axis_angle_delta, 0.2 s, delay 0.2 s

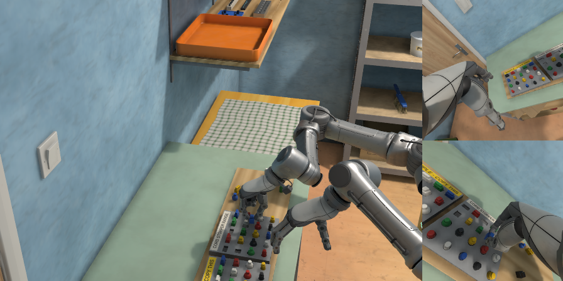R 646 -110 81, -1 0 -100, 99 -13 -1, 4, tips 16 36 134, 17 64 135, 7 49 67, -11 47 60. L 550 246 278, 0 0 -100, -100 0 0, 104, tips 9 10 133, 25 -112 135, 6 -113 135, -11 -113 131. Base. Camera 751 1284 1164, 2 -86 -50, -100 -2 1

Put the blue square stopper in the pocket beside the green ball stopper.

right position: 4.0 9.4 -0.6; rotation: -0.02 -0.08 -1.00 4.7; gripper: 0.0; thumb: 0.0 1.0 -0.3; index: 0.2 -1.0 -0.4; middle: 0.0 -0.1 0.1; ring: 0.0 0.0 0.0
left position: 0.0 0.1 0.0; rotation: -0.97 0.14 -0.18 0.1
base: 0.0 0.0 0.0
